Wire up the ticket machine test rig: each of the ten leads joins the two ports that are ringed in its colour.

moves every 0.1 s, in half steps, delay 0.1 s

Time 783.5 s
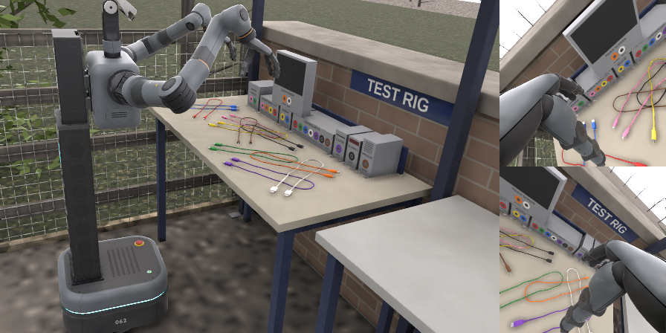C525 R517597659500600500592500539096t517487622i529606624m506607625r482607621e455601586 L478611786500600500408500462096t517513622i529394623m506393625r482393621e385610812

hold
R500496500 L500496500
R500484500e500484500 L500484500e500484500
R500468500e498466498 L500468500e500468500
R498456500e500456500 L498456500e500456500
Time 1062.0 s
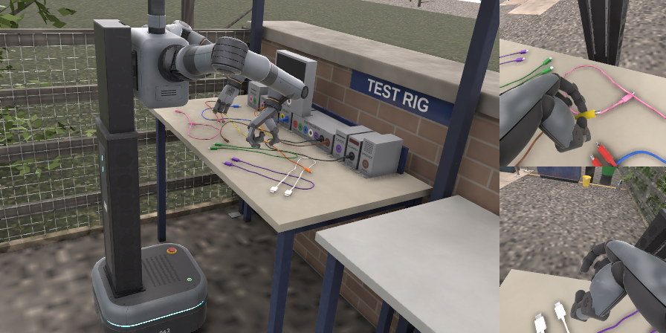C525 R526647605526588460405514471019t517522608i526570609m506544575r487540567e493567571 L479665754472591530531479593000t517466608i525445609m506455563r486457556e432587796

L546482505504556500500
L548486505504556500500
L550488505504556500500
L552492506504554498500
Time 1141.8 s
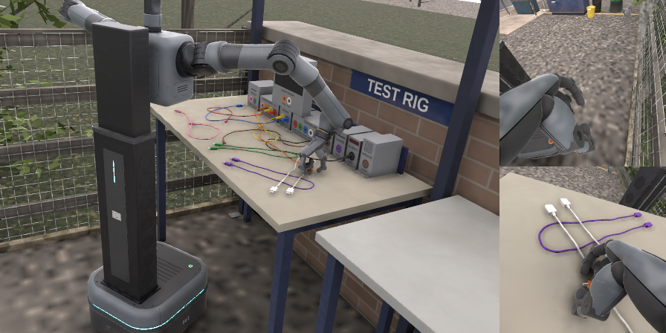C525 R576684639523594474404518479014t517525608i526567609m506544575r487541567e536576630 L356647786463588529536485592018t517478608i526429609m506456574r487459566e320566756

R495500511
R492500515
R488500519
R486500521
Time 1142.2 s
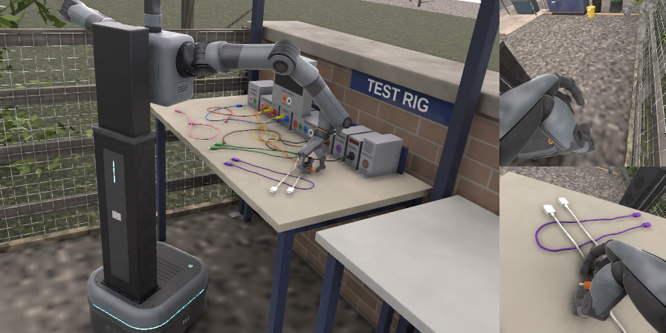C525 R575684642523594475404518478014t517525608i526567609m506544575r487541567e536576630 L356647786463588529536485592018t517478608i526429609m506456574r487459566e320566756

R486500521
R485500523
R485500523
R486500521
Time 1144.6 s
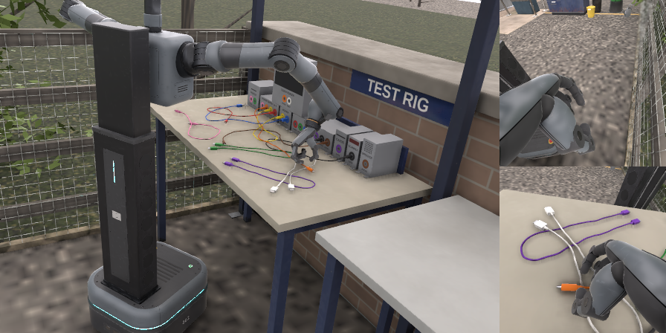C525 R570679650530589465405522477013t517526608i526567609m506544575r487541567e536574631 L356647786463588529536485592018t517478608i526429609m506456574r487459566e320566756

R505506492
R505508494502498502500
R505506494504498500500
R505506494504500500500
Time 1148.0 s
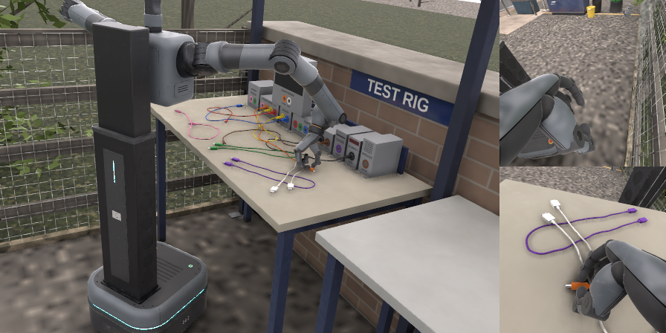C525 R573682647528591468405521476003t517528608i524551609m506544575r487541567e537575631 L356647786463588529536485592018t517478608i526429609m506456574r487459566e320566756

R498476500t500504499i500498499r500500499
R500484500t500502500i500501501
R502490498t500505500
Rt500506500
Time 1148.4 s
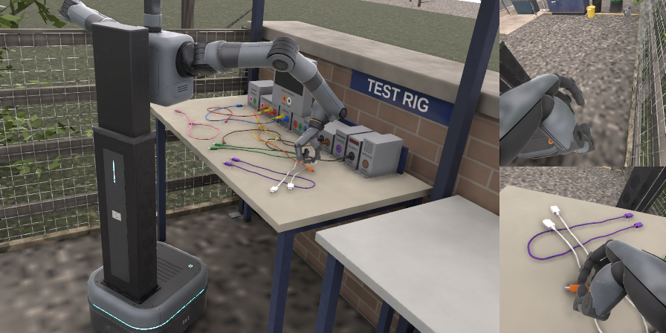C525 R572677647528591468405521476000t517531608i524549609m506544575r487541566e535573629 L356647786463588529536485592018t517478608i526429609m506456574r487459566e320566756

R500498500t500507500i500501500r500500501
Rt500506500
Rt500505500
Rt500499500i501505500
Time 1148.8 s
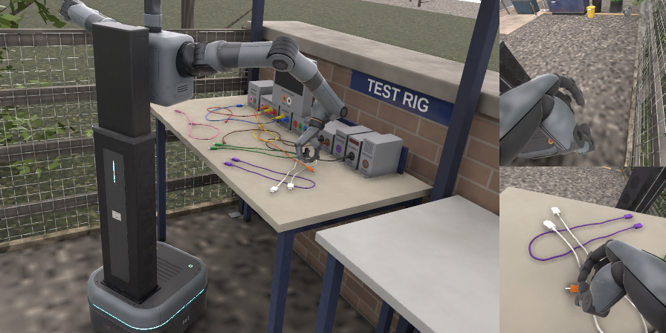C525 R572677647528591468405521477000t517537608i524551609m506544575r487541567e535573629 L356647786463588529536485592018t517478608i526429609m506456574r487459566e320566756

Rt500493500i501510500
Rt500487500i501515499
Rt500488501i501512500
hold
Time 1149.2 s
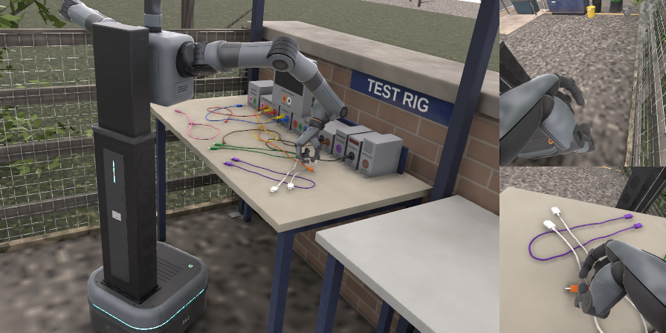C525 R573677647528591468405521477007t517530608i525563609m506544575r487541567e535573629 L356647786463588529536485592018t517478608i526429609m506456574r487459566e320566756

Rt500497499
Rt500499499
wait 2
R502502496500498502500t500501500i500499500r500500499
R507504491t501504499i500496499m500500498r500500498
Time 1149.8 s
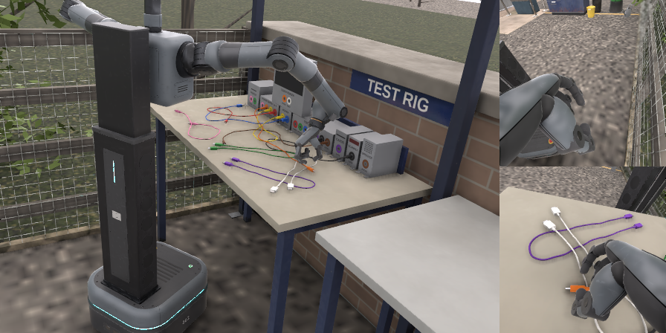C525 R573677647528591468405521476014t517525607i526567609m506544575r487541567e535573629 L356647786463588529536485592018t517478608i526429609m506456574r487459566e320566756

R511510487502498502500t500501500i500499500m500500501r500500499
R514518485m500500501r500500501
R512520485502498500500
R507520489502498500500i500501500
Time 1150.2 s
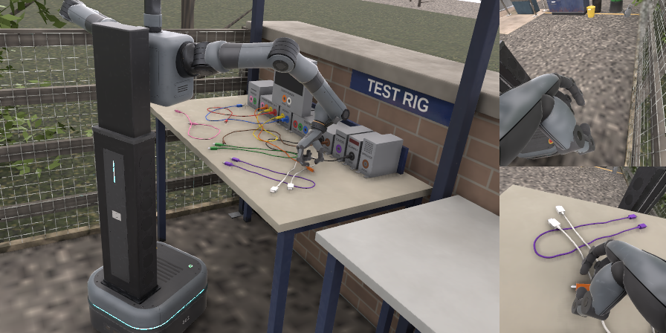C525 R575679645527591469405520475012t518527607i526566609m506544575r487541566e536574630 L356647786463588529536485592018t517478608i526429609m506456574r487459566e320566756

R505516492502498502500
R502510496
R502504498
hold
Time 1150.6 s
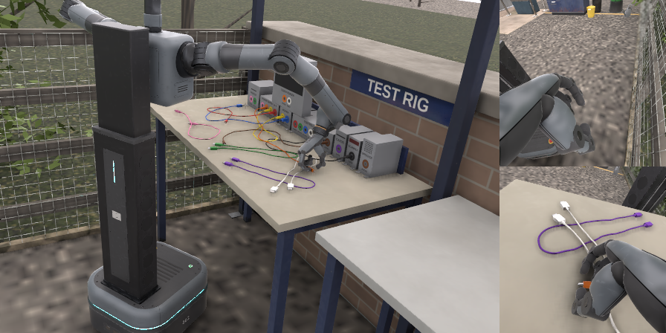C525 R576683643526592471405519474013t517526607i526566609m506544575r487541567e537576631 L356647786463588529536485592018t517478608i526429609m506456574r487459566e320566756

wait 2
R500502500
R500506500502500498500
R500508500
R500506500
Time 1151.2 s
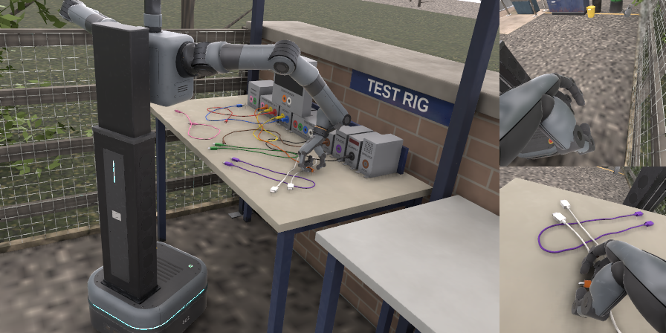C525 R576683643527592471405520474013t517526607i526567609m506544575r487541567e537576631 L356647786463588529536485592018t517478608i526429609m506456574r487459566e320566756

R500506500
R498508500
R498508500
R500498500
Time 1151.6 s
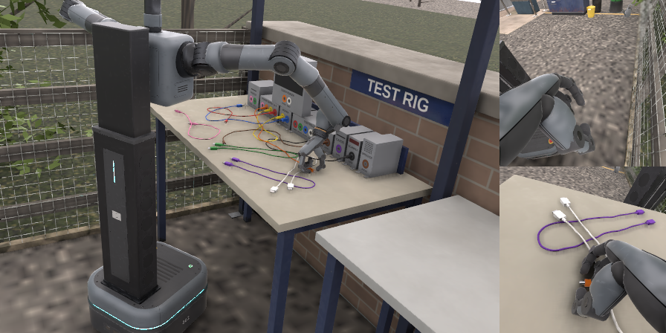C525 R576684643527592471405520474012t517526607i526565608m506544575r487541567e537577631 L356647786463588529536485592018t517478608i526429609m506456574r487459566e320566756

hold
R502500500i500501501
hold
hold
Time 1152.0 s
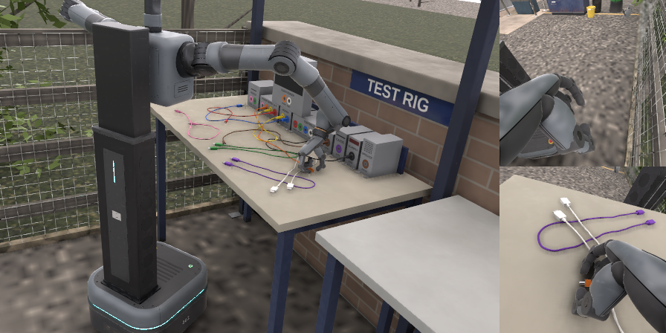C525 R576684643527592471405520474013t517526607i526566609m506544575r487541567e537577631 L356647786463588529536485592018t517478608i526429609m506456574r487459566e320566756

hold
R498500502500502500500
R497500506
R495500510
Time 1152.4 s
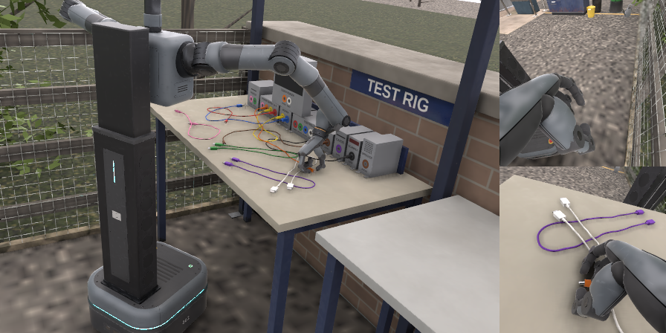C525 R576684643527592471405520475013t517526607i526566609m506544575r487541567e537577631 L356647786463588529536485592018t517478608i526429609m506456574r487459566e320566756

R491500511
R489500513
R488500515
R490500515
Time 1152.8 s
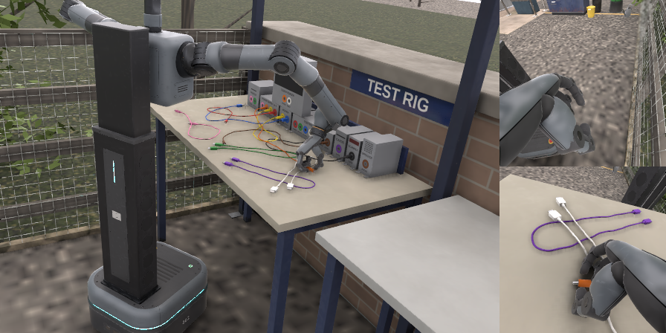C525 R574684646527592471405520475013t517526607i526566609m506544575r487541567e537577632 L356647786463588529536485592018t517478608i526429609m506456574r487459566e320566756

R493500513
R493502511
R495502508i500501500
R498502504i500501500
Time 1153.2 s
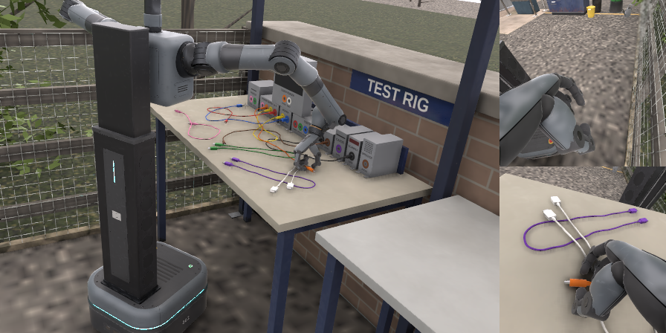C525 R572684648527592471405520475013t517526607i526566609m506544575r487541567e537577632 L356647786463588529536485592018t517478608i526429609m506456574r487459566e320566756

hold
hold
R500502500t500503500i500498500
R500504500t500505500i500496500
R500506500
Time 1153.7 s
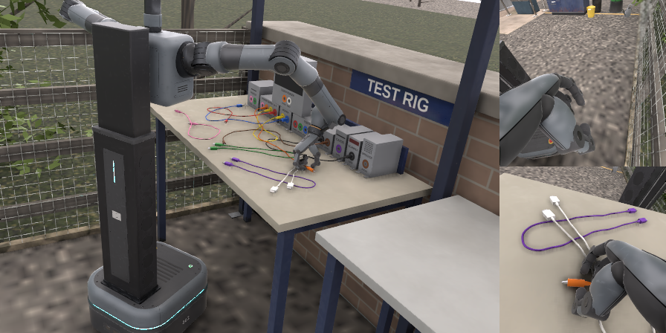C525 R572684649527592471405520475011t517527608i526565608m506544575r487541567e537577632 L356647786463588529536485592018t517478608i526429609m506456574r487459566e320566756

R502506500500500500500i500496501
R502506500i500496501
R502508500t500501500i500496501
Rt500502500i500496501
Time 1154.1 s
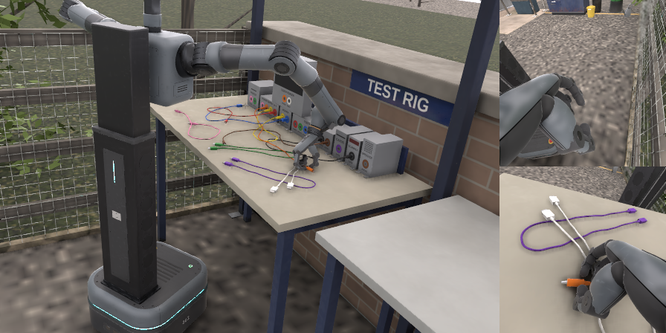C525 R571685649526592471405519475004t518531608i525559608m506544575r487541567e537577632 L356647786463588529536485592018t517478608i526429609m506456574r487459566e320566756

Rt500503500i500497501
Rt500504500i500497501
R504504498t500501499i500500501
R504496498t501504498i500497499m500500498r500500498
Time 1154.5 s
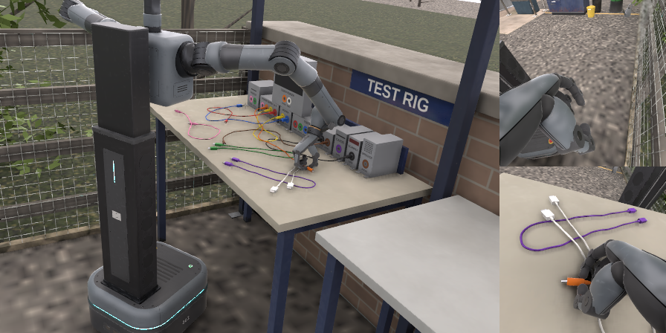C525 R571685649526592471405519475001t517533608i525556608m506544575r487541567e537577632 L356647786463588529536485592018t517478608i526429609m506456574r487459566e320566756

R504488498t501508496i500494497m500500497r500500497
R502480498m500500497
R498474500t501505498i500496498m500500497r500500497
R498474500t501503499i500497499m500500497r500500497
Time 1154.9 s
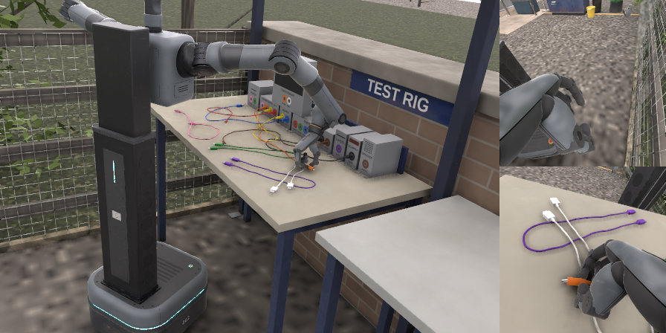C525 R572682649527592471405520475000t517534607i525556608m506544572r487541564e536575631 L356647786463588529536485592018t517478608i526429609m506456574r487459566e320566756

R500476500m500500497r500500497
R502484500m500500497r500500497
R502490500m500500497r500500497
hold
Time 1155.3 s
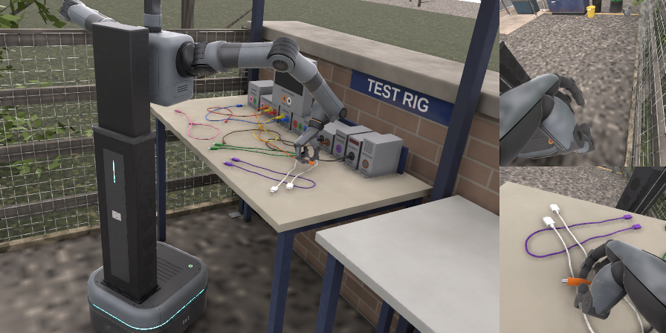C525 R572677649527592471405520475000t517534607i525556609m506544568r487541560e535573629 L356647786463588529536485592018t517478608i526429609m506456574r487459566e320566756

Rm500500497r500501498
hold
hold
R496484500t501505498i500495498r500501499
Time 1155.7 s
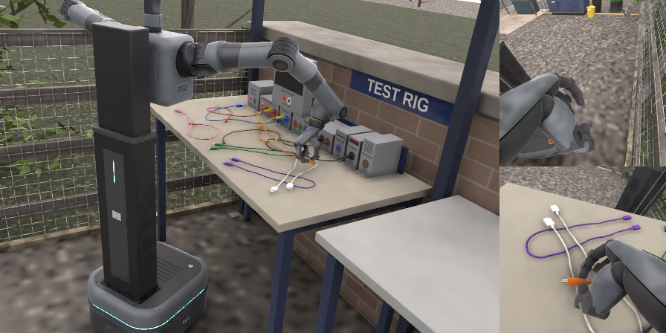C525 R572677649527592471405520475000t517534607i525556609m506544565r487542558e535573629 L356647786463588529536485592018t517478608i526429609m506456574r487459566e320566756

R490468503500498500500m500501499
R479456522498490500500t501506498
R471452543498480500500i500495497
R467458565498476500500t501507497i500494497
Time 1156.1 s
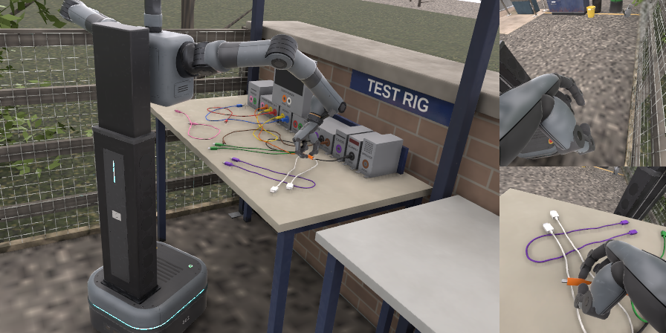C525 R569670652528592472407520470000t517534608i525555609m506545564r486542557e533570626 L356646786463588529536485592018t517478608i526429609m506456574r487459566e320566756

R463466576498474500500t501506497r500500499
R463474582498474500500
R465478583498476500500
R465480585498476500500
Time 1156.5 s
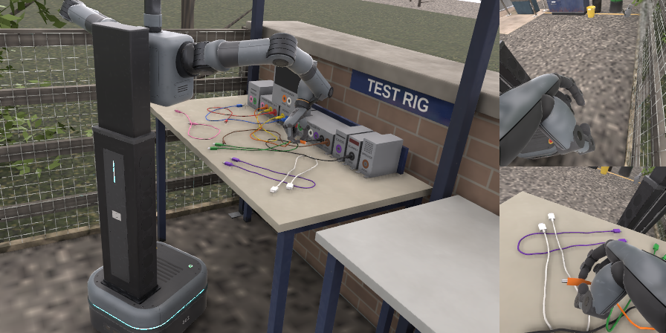C525 R562663667533591477413520454000t517534608i525555609m506545564r486542556e534570629 L356647786463588529536485592018t517478608i526429609m506456574r487459566e320566756

R465482585498476500500
R467484585498478500500e522508559
R466486587498478498500
R466486587498478498500
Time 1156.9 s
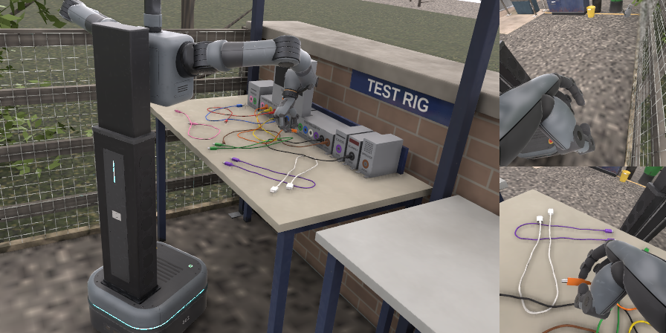C525 R554659688538591482425519437000t517534608i525555609m506545564r486542556e540573643 L356646786463588529536485592018t517478608i526429609m506456574r487459566e320566756

R467488585498478500500
R468488587500478500500
R468490587500478498500
R468488587500478498500
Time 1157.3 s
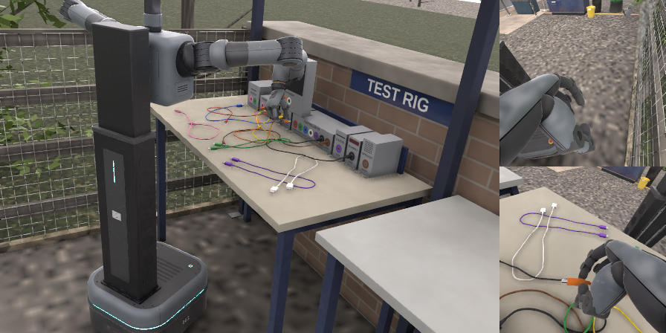C525 R546656708541590488436519425000t517534608i525555609m506545564r486542556e542576659 L356647786463588529536485592018t517478608i526429609m506456574r487459566e320566756

R468490587500478498500
R470490587500476498500e489502583
R470490587500476498500
R470490587500476498500
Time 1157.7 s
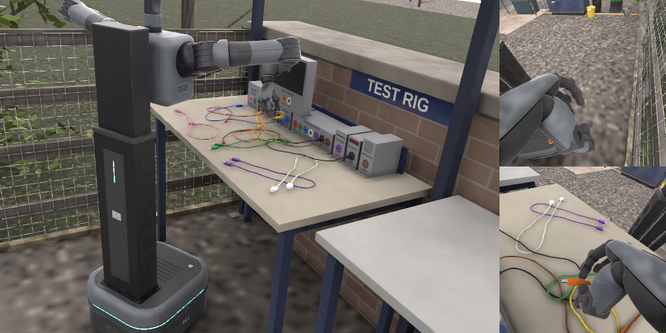C525 R540654728544590495451520415000t517534608i525555609m506545564r486542556e540577677 L356647786463588529536485592018t517478608i526429609m506456574r487459566e320567756

R470492587500476498500
R472494588500476498500
R475494586500474498500
R474494588500472498500e458494576
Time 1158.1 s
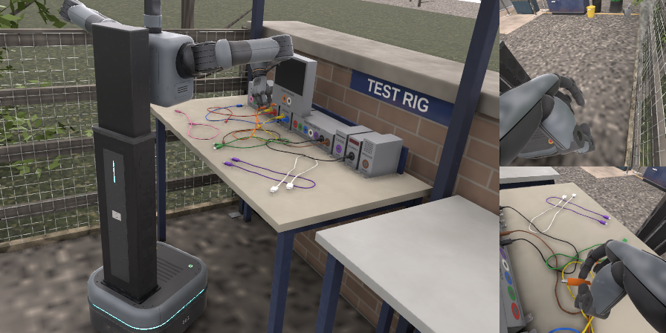C525 R533652747545589503467519407000t517534608i525555609m506545564r486542556e534579695 L356647786463588529536485592018t517478608i526429609m506456574r487459566e320567756

R476496588500472498500t502508497i500493496e449486577
R480496588500468498500t502509496i499492495
R489498581500464496500t502510495i499491494
R512504556502460496500t502511495i499490494
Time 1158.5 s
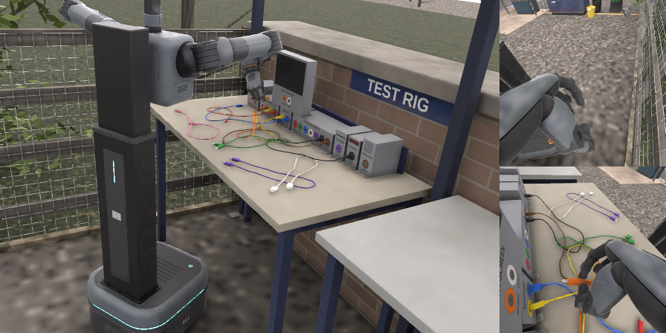C525 R528651767545589512490519402000t517534608i525555609m506545564r486542556e522578710 L356647786463588529536485592018t517478608i526429609m506456574r487459566e320566756

R533510526502460496500t503512494i499489493
R545512489502472498500
R546512463502488500500t502510495i499490494m500500499
R534508462t502509496i499491495
